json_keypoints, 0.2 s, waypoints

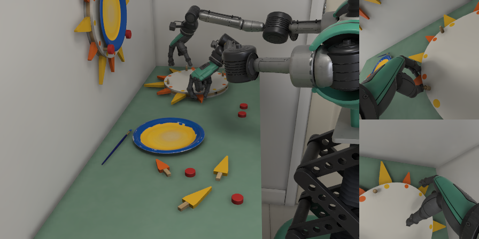R 739 -222 80, -19 5 -98, 93 -30 -20, 96, tips 16 -12 123, 23 106 124, 6 106 126, -10 40 66, -22 39 60. L 579 -75 21, 0 2 -100, -73 -68 -1, 23, tips 11 -28 124, 25 -65 125, 7 -66 125, -10 -43 56, -22 -42 51. Base. Camera 18 1131 603, 42 -78 -46, -89 -46 -3
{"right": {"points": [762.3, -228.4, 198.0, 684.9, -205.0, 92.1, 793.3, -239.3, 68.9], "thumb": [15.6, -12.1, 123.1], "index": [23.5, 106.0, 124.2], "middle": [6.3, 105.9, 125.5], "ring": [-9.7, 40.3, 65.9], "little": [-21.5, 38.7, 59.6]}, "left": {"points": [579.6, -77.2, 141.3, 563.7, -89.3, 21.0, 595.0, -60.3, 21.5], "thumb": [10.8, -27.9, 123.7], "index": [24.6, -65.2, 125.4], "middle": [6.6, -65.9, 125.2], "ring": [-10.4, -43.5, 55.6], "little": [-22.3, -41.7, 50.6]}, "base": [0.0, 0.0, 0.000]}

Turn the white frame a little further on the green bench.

{"right": {"points": [765.7, -224.8, 198.3, 687.4, -204.6, 92.4, 796.9, -234.5, 69.2], "thumb": [15.5, -12.2, 123.5], "index": [23.4, 106.1, 124.5], "middle": [6.3, 105.3, 125.6], "ring": [-9.8, 40.5, 65.0], "little": [-21.1, 38.8, 59.0]}, "left": {"points": [579.7, -78.1, 140.7, 569.4, -84.8, 20.6, 589.5, -66.1, 21.0], "thumb": [16.4, -54.7, 114.0], "index": [22.0, -50.5, 120.5], "middle": [5.8, -52.2, 119.4], "ring": [-9.8, -42.9, 57.0], "little": [-21.0, -40.9, 51.5]}, "base": [-0.1, 0.3, 0.000]}
